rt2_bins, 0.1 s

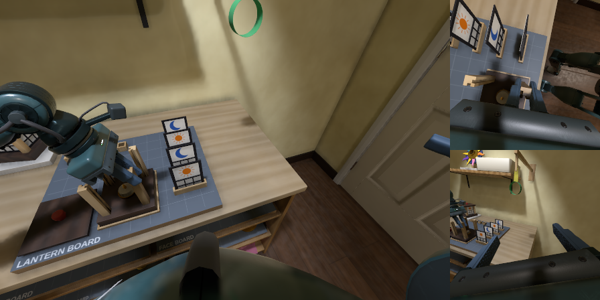R 278 -347 346, 87 49 -7, 48 -81 33, 110. L 377 175 156, 8 -39 -92, -97 -23 1, 17. Base. Camera 111 -8 477, 72 -7 -69, -10 -100 0

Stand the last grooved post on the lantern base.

0 128 128 128 128 128 128 0 128 128 126 128 128 128 234 128 128 128
